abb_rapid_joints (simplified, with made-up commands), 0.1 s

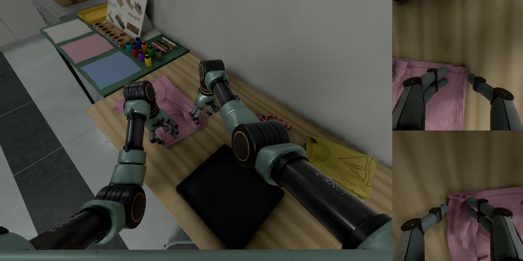R joints 56 -18 32 -4 -90 -109, 635 -28 838, -4 10 -99, -56 82 11, 35, tips 0 -27 145, 12 25 147, -12 26 146. L joints 26 -10 84 6 -112 -46, 533 114 838, -6 -24 -97, -61 77 -16, 36, tips 0 27 146, 12 -26 147, -12 -26 147. Torso joints 706. Base. Head 0 54. Camera 128 0 1457, 58 0 -81, 0 -100 0
T_ROB_R: MoveAbsJ [55.7,-18.0,32.1,-4.0,-89.9,-109.2], v10, fine, tool0;
T_ROB_R: g_MoveTo 35.3;
T_ROB_R: Set_thumb [0.0,-26.9,145.3];
T_ROB_R: Set_index [11.5,25.5,146.5];
T_ROB_R: Set_middle [-11.5,25.7,146.4];
T_ROB_L: MoveAbsJ [26.3,-10.1,83.8,5.7,-112.4,-45.7], v10, fine, tool0;
T_ROB_L: g_MoveTo 35.7;
T_ROB_L: Set_thumb [0.0,26.8,145.8];
T_ROB_L: Set_index [11.5,-25.8,146.9];
T_ROB_L: Set_middle [-11.5,-26.3,147.2];
Set_torso [705.6];
Set_base [0.0,0.0,0.0];
Set_head [-0.1,54.3];

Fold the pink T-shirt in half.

T_ROB_R: MoveAbsJ [54.3,-17.9,31.8,-4.6,-87.2,-109.5], v100, fine, tool0;
T_ROB_R: g_MoveTo 35.9;
T_ROB_R: Set_thumb [0.0,-27.0,145.7];
T_ROB_R: Set_index [11.5,25.3,146.4];
T_ROB_L: MoveAbsJ [28.3,-10.8,77.9,2.9,-111.9,-46.4], v300, fine, tool0;
T_ROB_L: Set_thumb [0.0,26.9,145.8];
T_ROB_L: Set_index [11.5,-25.0,146.8];
T_ROB_L: Set_middle [-11.5,-25.7,147.1];
Set_base [0.1,0.0,0.0];
